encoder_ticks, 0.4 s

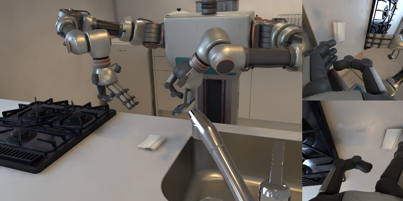R joints 114 50 -115 102 -75 79 140, 510 -258 114, 0 4 -100, 5 100 4, 63, tips 0 23 96, 23 104 128, 0 104 128, -23 104 128. L joints 89 33 -85 95 -67 59 -37, 522 -23 170, -3 -67 -74, -4 -74 67, 6, tips 0 -25 99, 23 -49 147, 0 -49 147, -23 -49 146. Torso joints 629. Base. Camera 1367 309 499, -85 -39 -35, -40 92 -7
3346,2622,736,3209,1196,2952,3637,63,0,23,96,23,104,128,0,104,128,-23,104,128,3058,2418,1080,3124,1288,2717,1629,6,0,-25,99,23,-49,147,0,-49,147,-23,-49,146,629,0,0,2048

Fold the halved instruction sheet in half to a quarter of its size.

done
